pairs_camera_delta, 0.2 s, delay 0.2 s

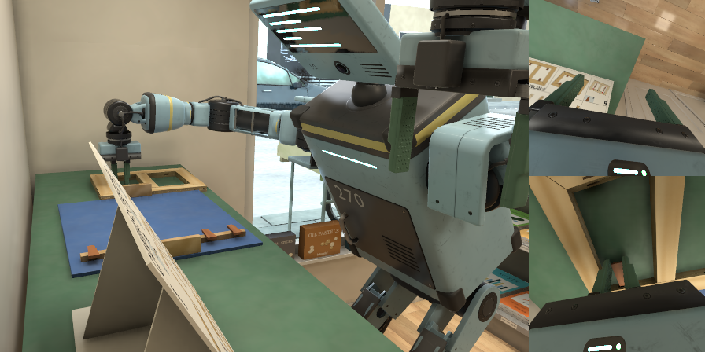R -419 21 1302, -4 96 26, 89 -8 44, 20. L 166 -2 399, -4 97 25, 49 24 -84, 110. Base. Camera 388, 4 -97 -25

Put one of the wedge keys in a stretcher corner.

R: position x=-1 y=+3 z=+0 rotation rx=+0.0 ry=-0.1 rz=+0.0 grip=-2
